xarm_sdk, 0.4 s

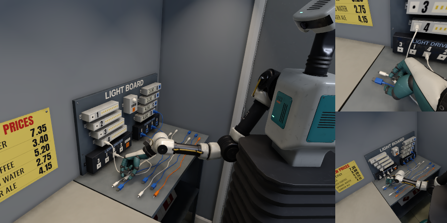R 604 -169 41, 28 52 -81, 87 -49 -1, 13, tips 16 27 124, 15 67 125, 7 43 74, -10 40 66, -21 39 60. Base. Camera 512 654 701, -8 -92 -38, -100 6 6
arm.set_servo_cartesian([604.4, -169.4, 40.6, -179.1, -36.1, 60.2])
arm.set_gripper_position(113)
arm.move_thumb(15.6, 27.2, 124.3)
arm.move_index(15.4, 66.6, 125.4)
arm.move_middle(6.7, 43.4, 73.6)
arm.move_ring(-9.9, 40.0, 65.9)
arm.move_little(-21.1, 39.0, 59.7)
base.move(0.0, 0.0, 0.0)

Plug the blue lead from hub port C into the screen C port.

arm.set_servo_cartesian([618.8, -146.4, 27.1, -178.8, -35.9, 59.3])
arm.set_gripper_position(111)
arm.move_thumb(15.3, 26.7, 124.3)
arm.move_index(15.1, 67.0, 125.3)
arm.move_middle(6.6, 43.5, 73.0)
arm.move_ring(-9.9, 40.0, 65.8)
arm.move_little(-20.9, 38.9, 59.7)
base.move(0.1, 0.0, 0.0)
